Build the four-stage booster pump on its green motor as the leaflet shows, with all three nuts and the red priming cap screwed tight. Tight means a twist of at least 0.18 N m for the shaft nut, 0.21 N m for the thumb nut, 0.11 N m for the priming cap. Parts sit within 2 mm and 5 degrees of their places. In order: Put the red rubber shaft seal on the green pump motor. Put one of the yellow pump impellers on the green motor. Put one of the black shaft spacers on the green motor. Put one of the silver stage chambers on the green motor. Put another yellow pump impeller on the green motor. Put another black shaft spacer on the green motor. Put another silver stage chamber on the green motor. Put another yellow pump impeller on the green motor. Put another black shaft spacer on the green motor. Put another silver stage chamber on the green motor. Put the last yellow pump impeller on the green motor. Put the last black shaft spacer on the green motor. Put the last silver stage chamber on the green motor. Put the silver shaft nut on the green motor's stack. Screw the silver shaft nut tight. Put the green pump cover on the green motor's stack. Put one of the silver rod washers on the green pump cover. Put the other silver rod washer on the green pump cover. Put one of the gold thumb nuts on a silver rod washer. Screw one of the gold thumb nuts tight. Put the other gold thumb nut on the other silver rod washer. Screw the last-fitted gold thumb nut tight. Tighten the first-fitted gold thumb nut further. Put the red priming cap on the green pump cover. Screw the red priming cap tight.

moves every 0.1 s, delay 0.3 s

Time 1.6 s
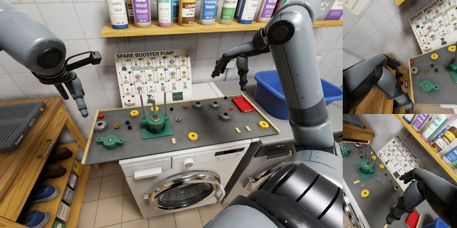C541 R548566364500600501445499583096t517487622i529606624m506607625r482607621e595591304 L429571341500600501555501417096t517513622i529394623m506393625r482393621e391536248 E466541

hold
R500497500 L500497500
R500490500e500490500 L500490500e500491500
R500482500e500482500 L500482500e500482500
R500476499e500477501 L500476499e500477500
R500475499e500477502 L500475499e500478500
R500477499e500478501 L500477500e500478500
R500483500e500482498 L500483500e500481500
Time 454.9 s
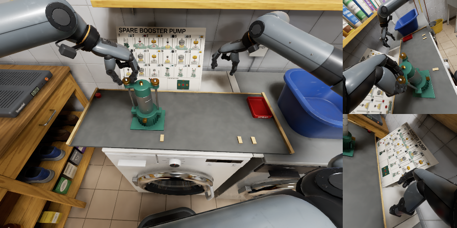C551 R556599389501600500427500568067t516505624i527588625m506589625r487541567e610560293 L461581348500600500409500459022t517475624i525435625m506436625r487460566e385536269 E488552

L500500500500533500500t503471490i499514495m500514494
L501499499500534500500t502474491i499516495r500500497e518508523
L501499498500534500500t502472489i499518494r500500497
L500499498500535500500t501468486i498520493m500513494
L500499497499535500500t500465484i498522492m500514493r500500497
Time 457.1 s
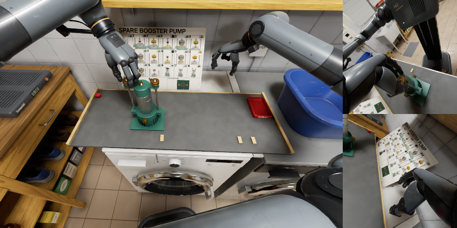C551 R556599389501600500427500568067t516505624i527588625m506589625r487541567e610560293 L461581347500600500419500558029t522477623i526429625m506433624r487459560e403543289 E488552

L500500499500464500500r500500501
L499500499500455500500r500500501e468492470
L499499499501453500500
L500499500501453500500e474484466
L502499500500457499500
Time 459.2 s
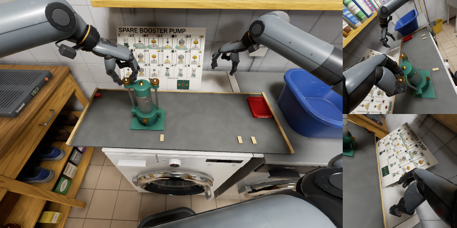C551 R556599389501600500427500568067t516505624i527588625m506589625r487541567e610560293 L461581348500600500409500459021t517474624i525436625m506436625r487460566e385536269 E488552

Lr500500497
L500499500500501500500t505461482i498520492m500520491r500500497
L500499500500509500500r500500497
L500500500500522500500m500520490r500500497
L500500500500532500500e514510522
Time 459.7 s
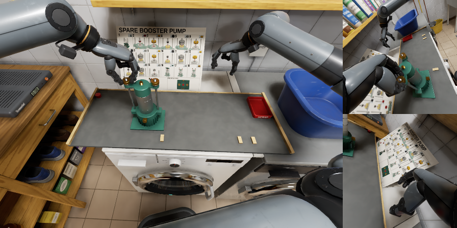C551 R556599389501600500427500568067t516505624i527588625m506589625r487541567e610559293 L461581348500600500409500459017t517471623i525438624m506437624r487460563e385536269 E488552

L500500500500535500500r500499497
L500500500500535500500
L500500500499534501500t498462481m500517491e523506524
L499500499500534501500t495463482i498522491m500516492r500499499
L499499500500535500500
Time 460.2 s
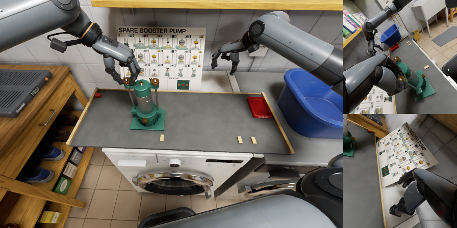C551 R556599389501600500427500568067t516505624i527588625m506589625r487541567e610560292 L461581348500600500400500500015t523470623i525437625m506439624r487460559e390540276 E488552

L499499500500527500500
L500499500500514501500t491465483i498520492r500499499
hold
hold
Lt489465482
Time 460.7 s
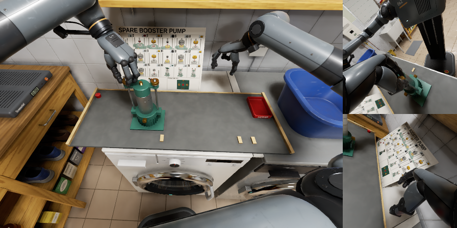C551 R556599389501600500427500568067t516505624i527588625m506589625r487541567e610559292 L461581347501600500417501555012t527468623i525438624m506439624r487458557e401544287 E488552

L499499500500501500500t494481493i499510496m500509496
Lt501500500i500501500m500501500
Lt500501500i500499500m500499500
Lt499502500i500499500m500499500
L499500499t498502500i500499500m500498500
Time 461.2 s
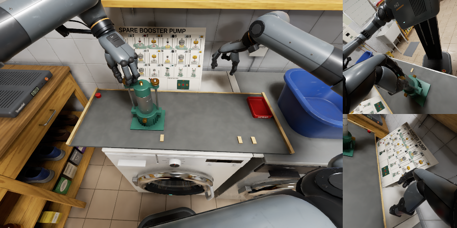C551 R556599389501600500427500568067t516505624i527588625m506589625r487541567e610559293 L461581347500600500418500558013t527468623i525438624m506438624r486457556e402544288 E488552

Lt498502500i500498500m500498500
Lt495509500i501492499m500492499r500501504
Lt492512501i501491500m500488500r500501505
Lt491509500m500490500r500501505
Lt494503500m500497500r500501505
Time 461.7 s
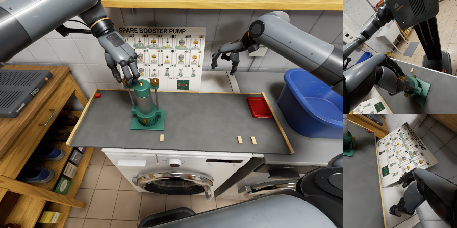C551 R556599389501600500427500568067t516505624i527588625m506589625r487541567e610560293 L461581347500600500419500558020t528471623i525435625m506435624r486457556e402544288 E488552

Lm500501500r500501505
Lt499499500r500501504
L500493500500499500500
L499481501500496500500e500490499
L494474504500492501500r500500501e499485497
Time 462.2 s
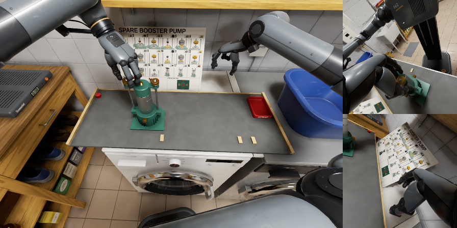C551 R556599389501600500427500568067t516505624i527588625m506589625r487541567e610560293 L461581347500600500419500558039t518481623i526426625m506425624r487459564e402544288 E488552

L486473509500487501500t499500500e497486495
L479482513499484500500e495492495
L475495516500483500500e492498494
L474506517500483500500e491500493
L475511516500482500500
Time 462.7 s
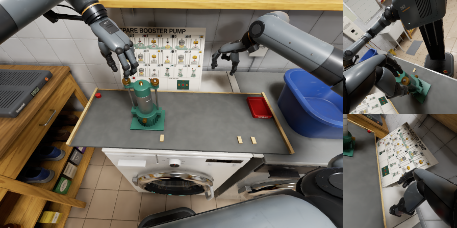C551 R556599389500600500427500568067t516505624i527588625m506589625r487541567e610560293 L458572349499600499413499548038t517481623i526426625m506426624r487460567e402539287 E488552

L479513514501482500500
L480514513501483500500
L481515512500483500500
L481516512500483500500
L483516511501483500500
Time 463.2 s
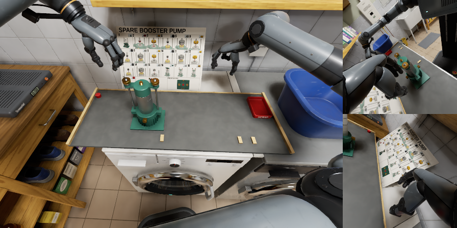C551 R556599389501600500427500568067t516505624i527588625m506589625r487541567e610559292 L445574358500600499401500517038t517481623i526426625m506426624r487460567e397539283 E488552

L483515511501482500500
L484515510501482501500
L484516510500483501500e493501493
L485517510500483500500e493501492
L484517510501483500500e492503491
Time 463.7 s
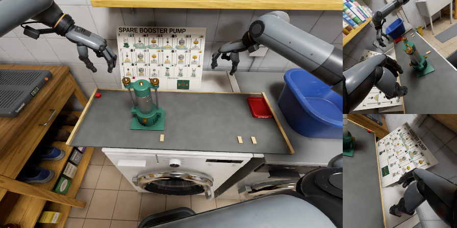C551 R556599389501600500427500568067t516505624i527588625m506589625r487541567e610559292 L435582365500600499401500484038t517481623i526426625m506426624r487460567e392542279 E488552

L485517510501483500500e493503492
L485517510501482500500
L485517510501482500500
L485519509500483500500
L485519510500483500500
